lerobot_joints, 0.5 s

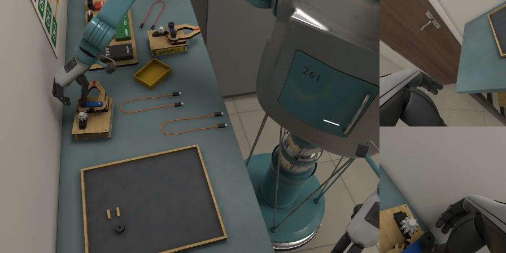R joints 100 89 -117 93 51 -36 57, 460 -591 86, 8 -4 -100, 88 -46 9, 30, tips 15 24 125, 24 69 125, 6 69 126. L joints 31 35 -29 143 25 -111 49, 393 194 150, 0 0 -100, -100 0 0, 96, tips 15 12 123, 21 -106 124, 4 -106 125. Torso joints 343. Base. Camera 742 67 814, -46 -36 -81, -62 79 0
{"right_j1.pos": 99.6, "right_j2.pos": 88.8, "right_j3.pos": -117.0, "right_j4.pos": 93.3, "right_j5.pos": 51.1, "right_j6.pos": -35.8, "right_j7.pos": 57.0, "right_grip.pos": 31, "right_thumb_x.pos": 14.5, "right_thumb_y.pos": 24.2, "right_thumb_z.pos": 124.8, "right_index_x.pos": 23.8, "right_index_y.pos": 69.4, "right_index_z.pos": 125.2, "right_middle_x.pos": 6.1, "right_middle_y.pos": 69.5, "right_middle_z.pos": 125.7, "left_j1.pos": 30.7, "left_j2.pos": 35.5, "left_j3.pos": -29.3, "left_j4.pos": 143.0, "left_j5.pos": 24.9, "left_j6.pos": -111.1, "left_j7.pos": 48.9, "left_grip.pos": 100, "left_thumb_x.pos": 15.2, "left_thumb_y.pos": 12.0, "left_thumb_z.pos": 123.1, "left_index_x.pos": 21.2, "left_index_y.pos": -105.7, "left_index_z.pos": 124.2, "left_middle_x.pos": 4.1, "left_middle_y.pos": -106.2, "left_middle_z.pos": 125.3, "t1.pos": 342.6, "forward.pos": 0.0, "left.pos": 0.0, "turn_left.pos": 0.0}

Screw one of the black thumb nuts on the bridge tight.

{"right_j1.pos": 98.8, "right_j2.pos": 86.0, "right_j3.pos": -116.3, "right_j4.pos": 95.0, "right_j5.pos": 47.8, "right_j6.pos": -38.4, "right_j7.pos": 62.7, "right_grip.pos": 31, "right_thumb_x.pos": 17.0, "right_thumb_y.pos": 24.6, "right_thumb_z.pos": 123.7, "right_index_x.pos": 24.3, "right_index_y.pos": 69.7, "right_index_z.pos": 125.1, "right_middle_x.pos": 6.0, "right_middle_y.pos": 70.0, "right_middle_z.pos": 125.7, "left_j1.pos": 30.7, "left_j2.pos": 35.4, "left_j3.pos": -29.3, "left_j4.pos": 142.8, "left_j5.pos": 24.9, "left_j6.pos": -111.0, "left_j7.pos": 48.9, "left_grip.pos": 100, "left_thumb_x.pos": 15.2, "left_thumb_y.pos": 12.0, "left_thumb_z.pos": 123.1, "left_index_x.pos": 21.2, "left_index_y.pos": -105.7, "left_index_z.pos": 124.2, "left_middle_x.pos": 4.1, "left_middle_y.pos": -106.2, "left_middle_z.pos": 125.3, "t1.pos": 342.6, "forward.pos": 0.1, "left.pos": 0.0, "turn_left.pos": 0.0}
